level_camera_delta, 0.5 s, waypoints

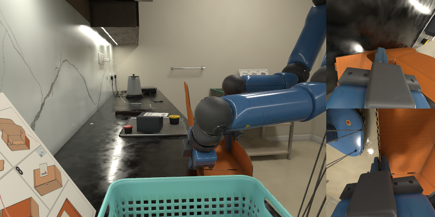R 242 288 766, 0 100 -1, -100 0 -9, 10. L 83 267 575, -7 77 64, -9 -64 76, 0. Base. Camera 1167, 0 18 98, 100 1 0

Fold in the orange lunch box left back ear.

R503500490501497500490 L496501490500500500500 B500500500
